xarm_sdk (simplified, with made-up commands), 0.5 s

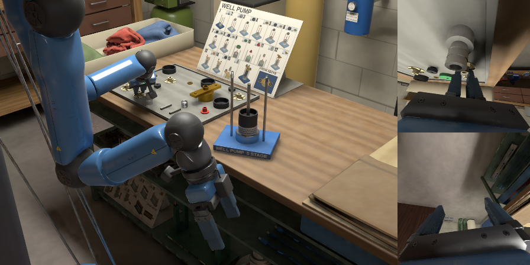R 293 -495 134, 24 -27 -93, 75 66 0, 94. L 469 445 35, 9 66 -74, -99 14 0, 16. Base. Camera -105 -1170 794, 40 78 -49, 89 -46 -2
right.set_servo_cartesian([293.1, -495.0, 133.6, -180.0, 21.3, 131.6])
right.set_gripper_position(850)
left.set_servo_cartesian([469.5, 444.6, 34.6, -179.9, 42.0, -98.0])
left.set_gripper_position(147)
base.move(0.0, 0.0, 0.0)

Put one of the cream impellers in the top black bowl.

left.set_servo_cartesian([471.0, 437.7, 64.3, -179.9, 42.0, -98.6])
left.set_gripper_position(114)
base.move(-0.1, 0.0, 0.0)
